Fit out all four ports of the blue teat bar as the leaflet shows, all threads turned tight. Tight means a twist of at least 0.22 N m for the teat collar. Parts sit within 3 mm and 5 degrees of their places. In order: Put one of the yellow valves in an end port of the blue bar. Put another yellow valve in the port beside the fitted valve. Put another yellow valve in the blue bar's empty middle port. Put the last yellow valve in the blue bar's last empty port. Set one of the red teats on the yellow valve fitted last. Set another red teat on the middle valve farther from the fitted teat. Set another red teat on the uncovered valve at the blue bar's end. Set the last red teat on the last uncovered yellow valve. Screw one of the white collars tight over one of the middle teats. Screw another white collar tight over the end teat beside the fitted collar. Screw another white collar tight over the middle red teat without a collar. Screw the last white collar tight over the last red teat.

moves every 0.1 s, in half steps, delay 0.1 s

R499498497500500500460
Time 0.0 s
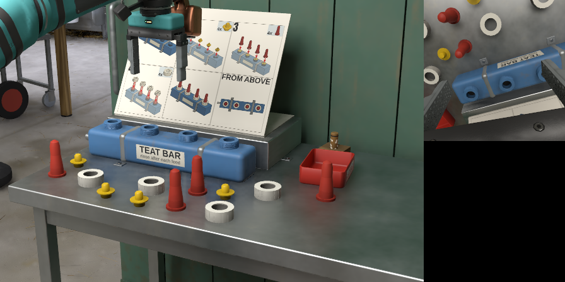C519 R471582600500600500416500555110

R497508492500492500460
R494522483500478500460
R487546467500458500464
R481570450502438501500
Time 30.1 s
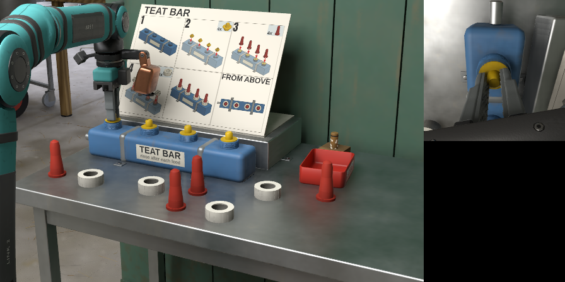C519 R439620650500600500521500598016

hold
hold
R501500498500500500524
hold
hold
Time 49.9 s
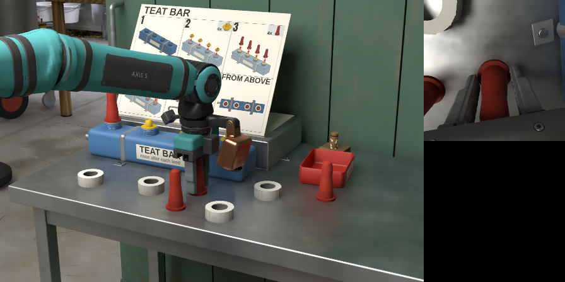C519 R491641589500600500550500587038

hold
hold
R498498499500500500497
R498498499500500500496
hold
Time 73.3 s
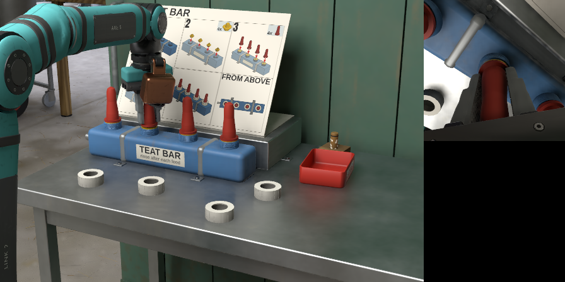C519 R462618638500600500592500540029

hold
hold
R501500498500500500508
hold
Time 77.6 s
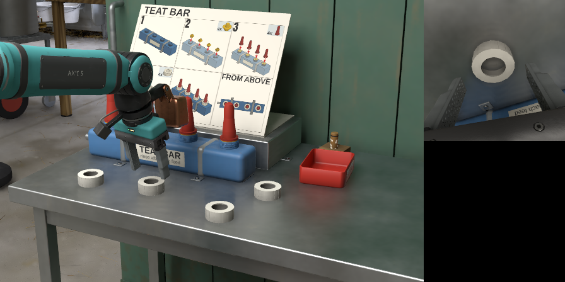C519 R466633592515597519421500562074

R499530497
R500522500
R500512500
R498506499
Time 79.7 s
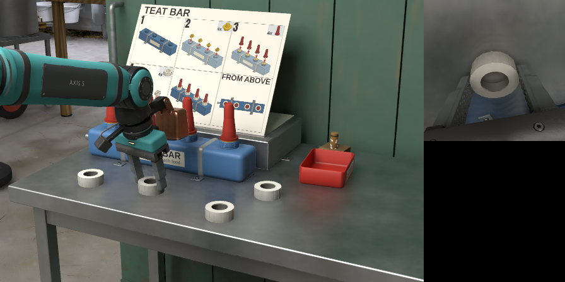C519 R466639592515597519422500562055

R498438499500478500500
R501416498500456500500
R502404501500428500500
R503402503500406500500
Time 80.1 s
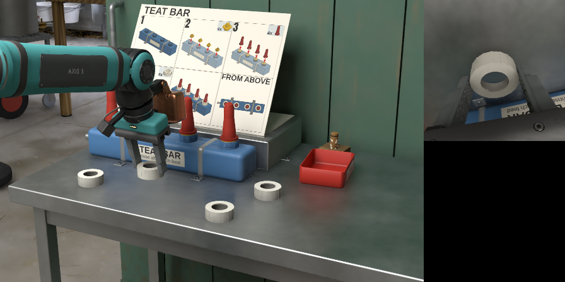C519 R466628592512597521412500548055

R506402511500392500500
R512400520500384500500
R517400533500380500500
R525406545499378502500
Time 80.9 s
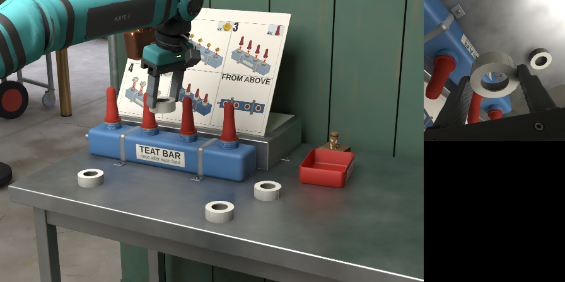C519 R474595605481597515440500420055

R549466588500374500500
R549480588497374501500
R538498571498388499500
R526516549498408499500
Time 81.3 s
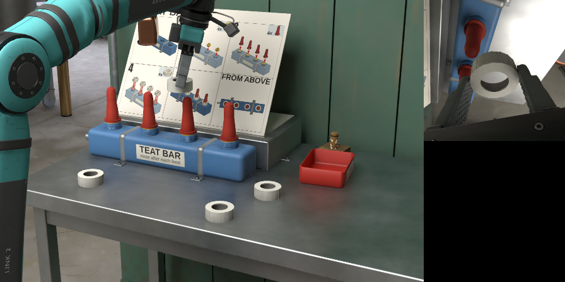C519 R483590621476597497513500401055

R512520524500440500500
R503512508500468500500
R502504501
hold
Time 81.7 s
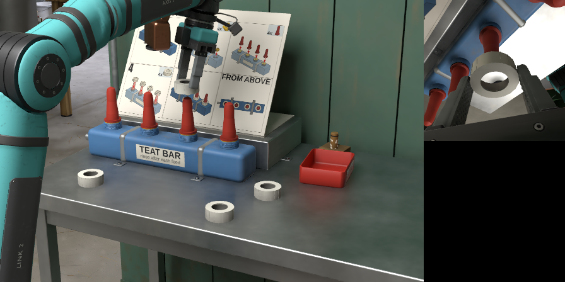C519 R485593625478597489547500412055

hold
R498518499
R498538499
R498560499
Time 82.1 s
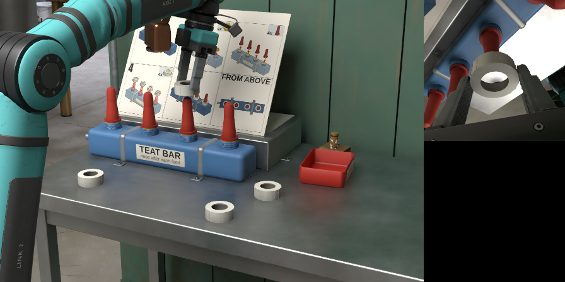C519 R485594626479597488547500412055

R499572497
R499574497
R499572497
R498558499
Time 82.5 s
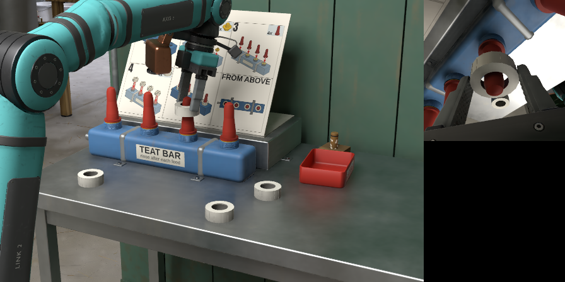C519 R485607626478597488547500412055

R498546499
R498532499
R499524497
R501516498
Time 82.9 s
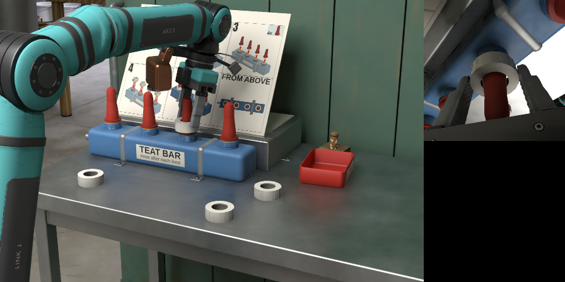C519 R485616626479597488547500412055

R501512498
R501510498
R499508497
hold
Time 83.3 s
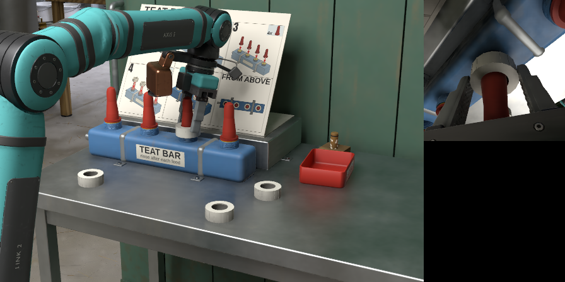C519 R485618626479597488547500412055

hold
R498504499500548500500
R498504499500594500500
R498506499500628500500
R498506499500636500500
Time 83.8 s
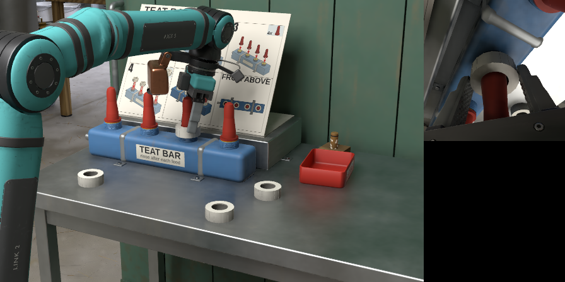C519 R485618626476597496515500401055

R498504499500638500500
R498504499500638500500
R498504499500634500500
R498504499500630500500
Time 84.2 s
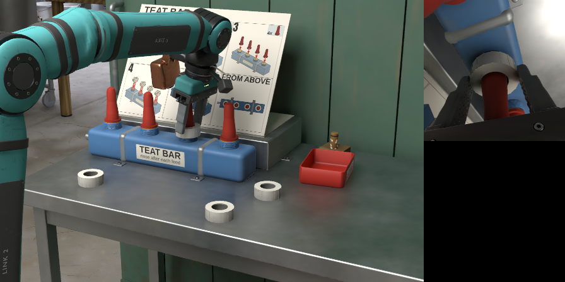C519 R485618626481597515437500423055

R498504499500624500500
R498504499500622500500
R498504499500620500500
R498504499500618500500
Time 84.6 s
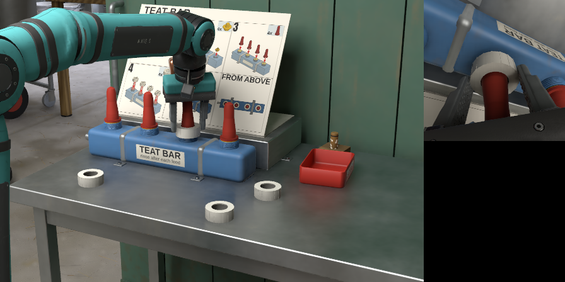C519 R485618626497597524401500488055

R498504499500616500500
R498504499500616500500
R498504499500616500500
R498504499500614500500
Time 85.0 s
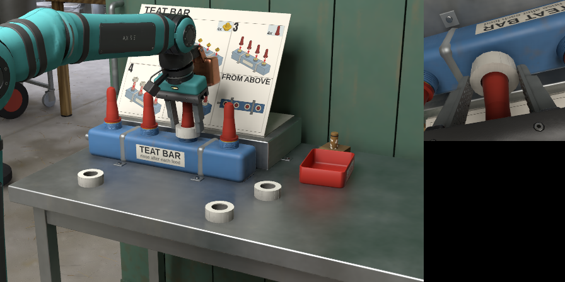C519 R485618626514597520417500556055

R498504499500614500500
R498504499500616500500
R498504499500620500500
R498504499500624500500
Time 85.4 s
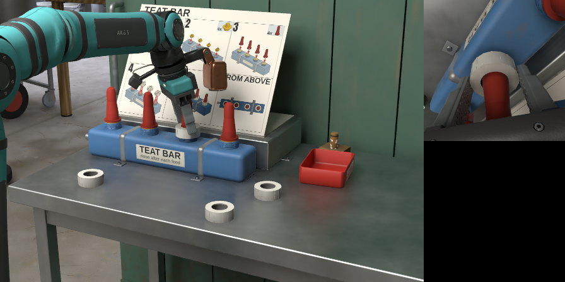C519 R485618626523597506473500596055

R498504499500630500500
R498506499500634500500
R498506499500636500500
R498506499500638500500
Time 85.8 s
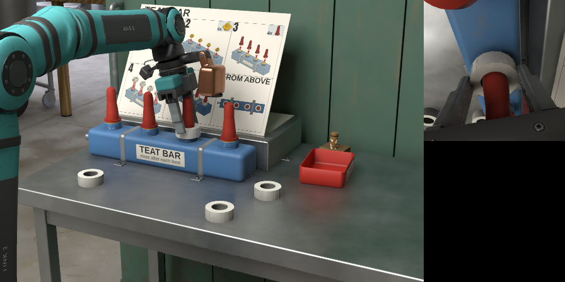C519 R485619626521597488550500587055

R498506499500638500500
R498506499500638500500
R498506499500638500500
R498506499500628500500
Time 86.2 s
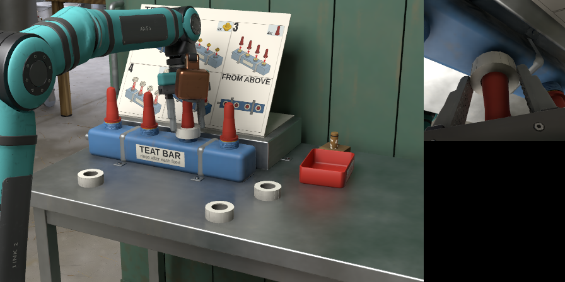C519 R485619626505597476598500521055

R498504499500588500500
hold
R498504499
hold
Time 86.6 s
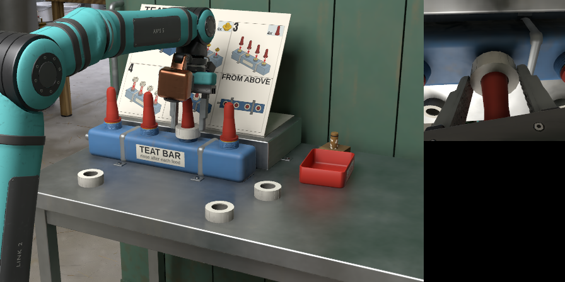C519 R485619626493597476596500473055

hold
R498502499502452501512
R498500499502402501500
R498496499501366498500
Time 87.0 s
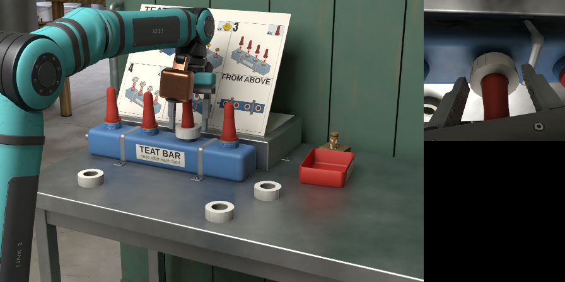C519 R485619626496597476599500487067

R499492497501358498500
R499494497501358498500
R499496497500360500500
R499498497501362498500
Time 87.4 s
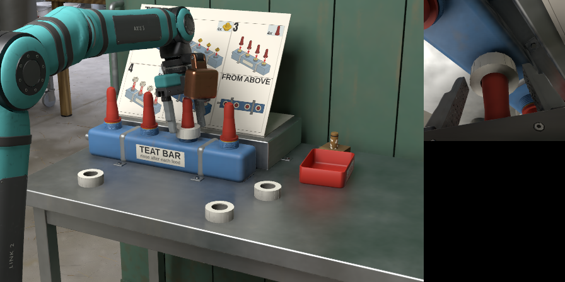C519 R485619626516597482574500567067

R501498498501366498500
R501496498503370499500
R501496498503374499500
R499496497503378499500
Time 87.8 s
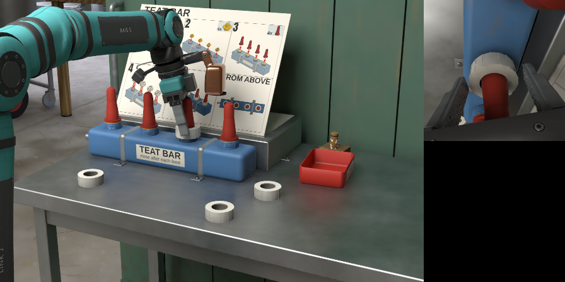C519 R485619626524597499501500600067

R499496497502382501500
R498496499500384500500
R501498498500384500500
R501498498503384499500
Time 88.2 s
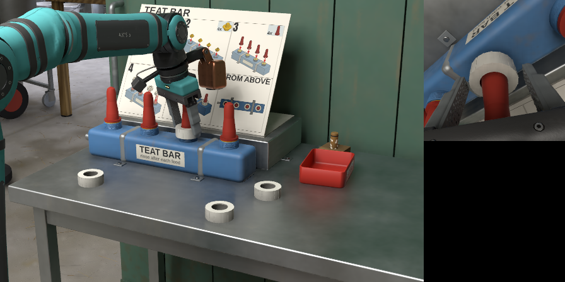C519 R485619626518597515434500575067

R501496498502384501500
R499496497502384501500
R498498499500384500500
R498498499502384501500
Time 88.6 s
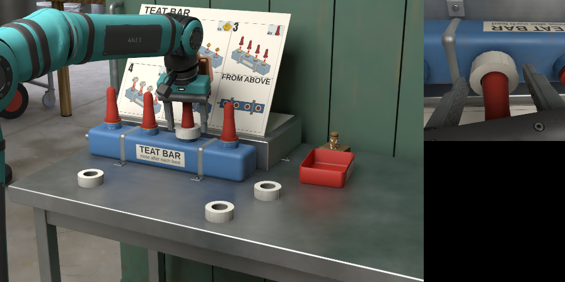C519 R485619626503597523401500514067

R499498497500382500500
R501498498500378500500
R500498500500374500500
R499498497499370502500
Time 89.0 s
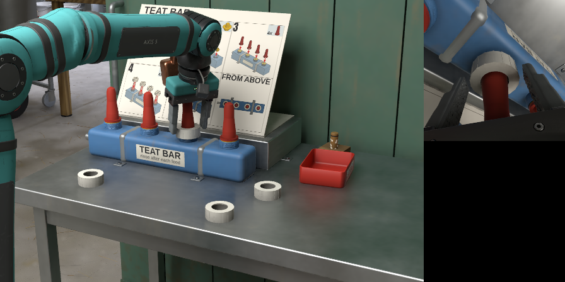C519 R485619626487597520417500444067

R499498497499366502500
R499498497500364500500
R498498499500360500500
R498498499500358500500
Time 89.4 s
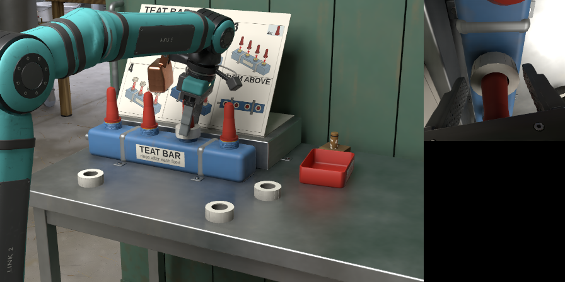C519 R485619626477597504485500401067

R498498499498356499500
R498498499498366499477
R498496499498408499500
R499498497497466501500
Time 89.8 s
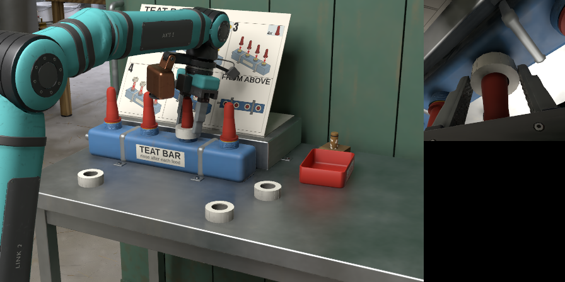C519 R485619626482597485564500423055

R498498499500542500500
R498498499500600500500
R498498499500632500500
R499498497500642500500
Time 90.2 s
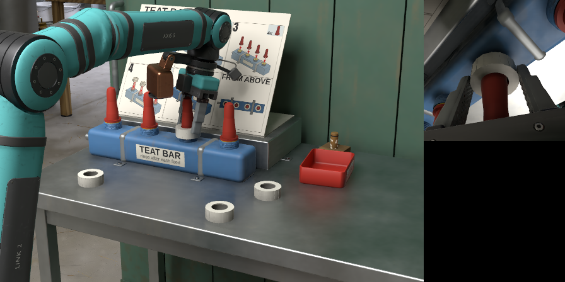C519 R485619626478597490541500409055

R498498499500642500500
R498498499500640500500
R498498499499638502500
R498498499499634502500
